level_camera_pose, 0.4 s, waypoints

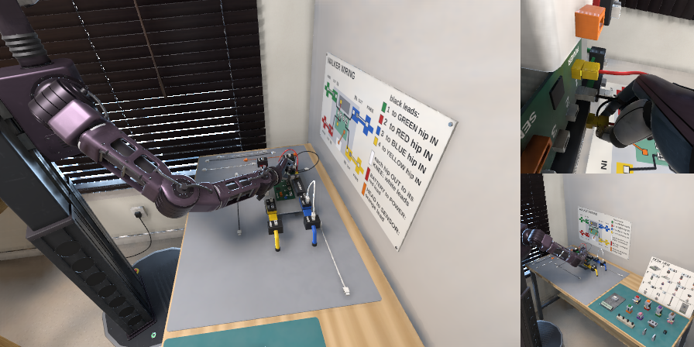R 93 541 709, 84 50 21, -11 -23 97, 2, tips 9 29 104, 13 51 105, 5 38 52, -8 35 47, -18 35 43. Base. Camera 646, -5 60 80, 100 8 0
R523635427584550521489477597002t500500500i500500500m500500500r500500500l500500500 B500500500

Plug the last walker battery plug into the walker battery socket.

R523638427584548526494461592000t506520491i504479491l501499501
